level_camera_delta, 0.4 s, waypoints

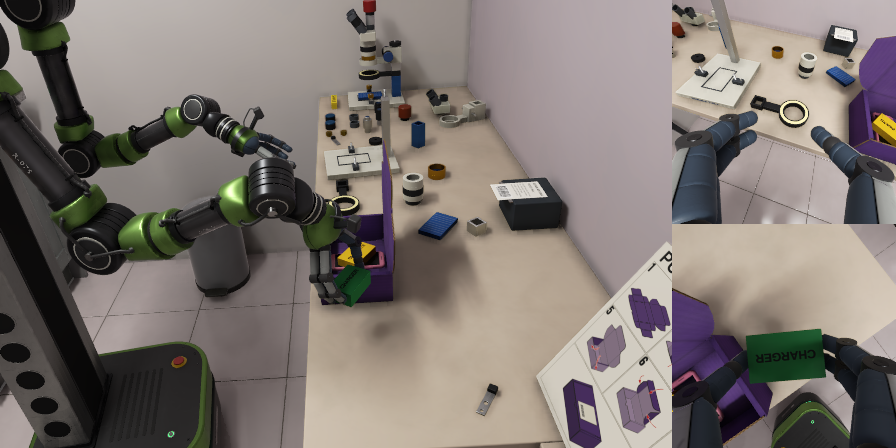R -24 603 760, 32 93 -19, -51 -1 -86, 70, tips 0 -42 145, 12 45 147, -12 45 147. L -166 565 1219, 79 58 21, 25 0 -97, 59, tips 0 39 145, 12 -37 147, -12 -37 147. Base. Camera 1482, -4 53 84, 100 8 0

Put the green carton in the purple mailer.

R500503672501473500485t500509499i500491500m500492500 L500500500500500500501t500499500i500500500m500500500 B500500500
